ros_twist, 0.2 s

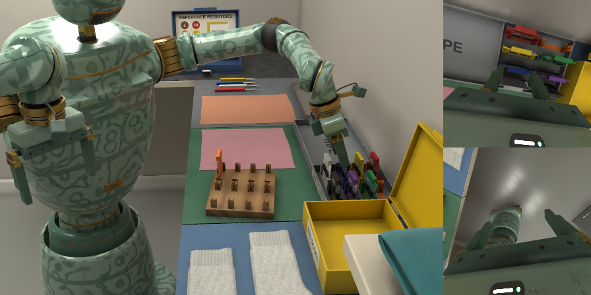R 417 -257 185, 0 0 -100, -2 -100 0, 110. L 643 327 79, 25 23 -94, 69 -72 1, 54. Base. Camera 1088 -557 595, -61 65 -46, 73 68 -2

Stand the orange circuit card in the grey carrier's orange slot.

right_twist: {linear: {x: 0.000, y: 0.000, z: 0.000}, angular: {x: 0.00, y: 0.00, z: 0.00}}
right_gripper: {position: 0.110}
left_twist: {linear: {x: -0.014, y: -0.012, z: 0.078}, angular: {x: 0.00, y: 0.00, z: 0.00}}
left_gripper: {position: 0.054}
cmd_vel: {linear: {x: 0.000, y: 0.000}, angular: {z: 0.00}}
